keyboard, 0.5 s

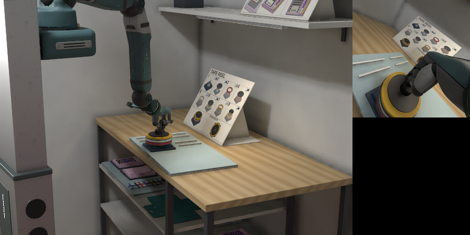R -52 594 2155, 7 96 28, 67 -25 70, 0, tips 21 44 80, 18 45 123, 6 44 74. Camera 675, 0 24 97, 100 0 0

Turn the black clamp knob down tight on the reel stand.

> d6 s6 e1 index 0 2 1
